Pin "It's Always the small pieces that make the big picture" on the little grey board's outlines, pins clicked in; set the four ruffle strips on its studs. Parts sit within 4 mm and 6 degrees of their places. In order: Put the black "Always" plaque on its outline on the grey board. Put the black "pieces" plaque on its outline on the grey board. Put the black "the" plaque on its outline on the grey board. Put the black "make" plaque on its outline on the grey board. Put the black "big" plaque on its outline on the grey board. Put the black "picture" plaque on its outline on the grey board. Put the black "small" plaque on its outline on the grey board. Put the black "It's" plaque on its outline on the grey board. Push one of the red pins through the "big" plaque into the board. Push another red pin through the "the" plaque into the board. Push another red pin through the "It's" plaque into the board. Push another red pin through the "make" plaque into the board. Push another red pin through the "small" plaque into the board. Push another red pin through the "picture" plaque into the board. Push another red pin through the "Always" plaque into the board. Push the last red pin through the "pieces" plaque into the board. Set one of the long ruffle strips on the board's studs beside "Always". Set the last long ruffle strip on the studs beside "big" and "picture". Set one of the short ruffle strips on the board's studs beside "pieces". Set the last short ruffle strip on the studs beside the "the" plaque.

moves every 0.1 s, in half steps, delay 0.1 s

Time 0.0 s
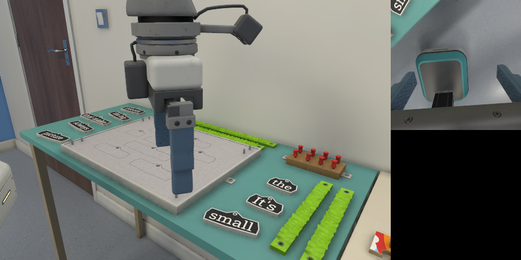C522 R492544327499600500526500404110e412438335

hold
B500500501
B501500505
B502500511
B503500519
B503500528
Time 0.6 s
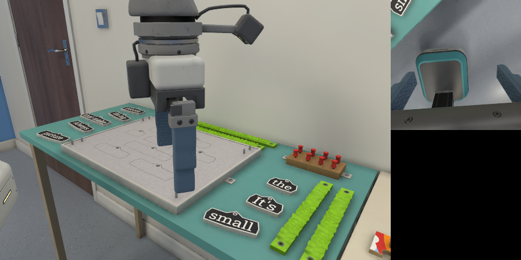C522 R492544328499600500527500404110e412438335

R499500502 B504501535
B506501543
B507501549
R502500501 B507501556
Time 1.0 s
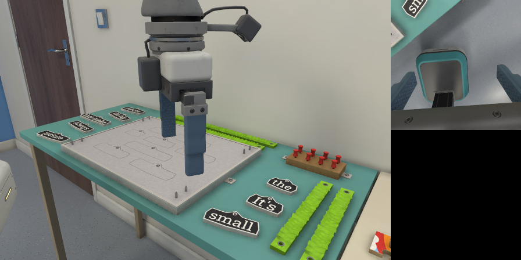C522 R494543337499600500534500406110e414438338

B507502563
B509503569
B510504575
R499500502 B511504580
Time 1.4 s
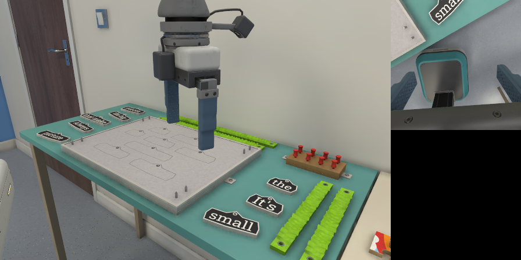C522 R496543355499600500546500411110e416438344

B511505584
B511506586
B512507590
B514510591
